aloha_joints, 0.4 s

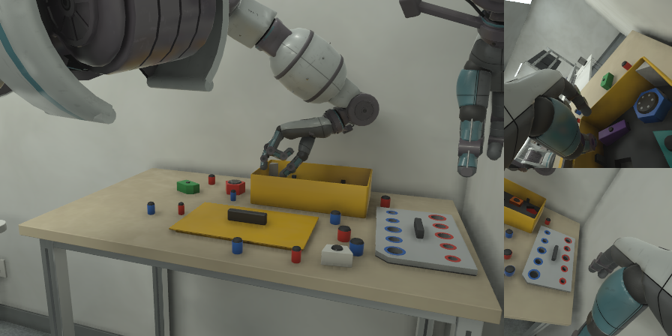R joints 39 147 -41 141 47 -4 83, 443 -464 237, 0 0 -100, 100 0 0, 119, tips 21 -14 152, 30 130 154, 6 130 155. L joints 133 -11 -144 60 135 -115 154, 690 -2 88, -46 17 -87, 33 -88 -35, 12, tips 20 -45 153, 29 -101 155, 9 -55 93. Torso joints 406. Base. Camera -178 -529 351, 79 56 -25, 58 -81 2
[2.320, -0.184, -2.516, 1.040, 2.365, -2.004, 2.681, 0.10, 0.020, -0.045, 0.153, 0.029, -0.101, 0.155, 0.009, -0.055, 0.093, 0.683, 2.570, -0.723, 2.467, 0.814, -0.075, 1.443, 1.00, 0.021, -0.014, 0.152, 0.030, 0.130, 0.154, 0.006, 0.130, 0.155, 0.406, 0.000, 0.000, 0.000]

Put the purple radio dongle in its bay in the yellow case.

[2.331, -0.185, -2.523, 1.045, 2.376, -2.007, 2.675, 0.06, 0.020, -0.050, 0.153, 0.029, -0.101, 0.155, 0.009, -0.055, 0.093, 0.683, 2.562, -0.723, 2.468, 0.812, -0.084, 1.441, 1.00, 0.021, -0.014, 0.152, 0.030, 0.130, 0.154, 0.006, 0.130, 0.155, 0.408, 0.000, 0.000, 0.000]
